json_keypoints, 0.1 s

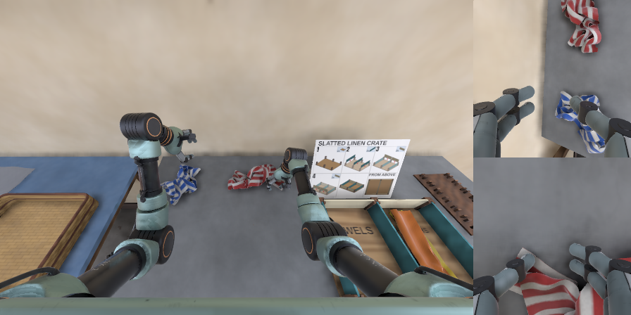R 566 -202 22, -1 17 -99, -8 98 17, 44, tips 0 -31 145, 12 30 146, -12 30 147. L 571 178 298, 51 -24 -82, -85 0 -53, 44, tips 0 31 146, 12 -30 147, -12 -30 147. Base. Head 0 48. Camera 131 0 733, 67 0 -74, 0 -100 0
{"right": {"points": [566.9, -222.7, 139.8, 568.2, -233.4, 16.1, 563.2, -170.8, 27.1], "thumb": [0.0, -30.9, 145.0], "index": [11.5, 30.0, 146.5], "middle": [-11.5, 30.1, 147.0]}, "left": {"points": [509.0, 206.9, 396.5, 543.2, 177.9, 280.6, 598.0, 178.1, 314.6], "thumb": [0.0, 31.2, 145.6], "index": [11.5, -30.3, 146.7], "middle": [-11.5, -30.4, 147.0]}, "base": [0.0, 0.0, 0.000], "head": [-0.001, 0.838]}

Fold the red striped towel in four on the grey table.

{"right": {"points": [563.6, -222.4, 139.0, 564.1, -232.5, 15.2, 563.0, -169.3, 26.7], "thumb": [0.0, -31.5, 145.5], "index": [11.5, 30.1, 146.4], "middle": [-11.5, 30.2, 146.9]}, "left": {"points": [509.2, 206.8, 396.5, 543.4, 177.8, 280.6, 598.1, 177.9, 314.7], "thumb": [0.0, 31.3, 145.6], "index": [11.5, -30.4, 146.7], "middle": [-11.5, -30.5, 146.9]}}
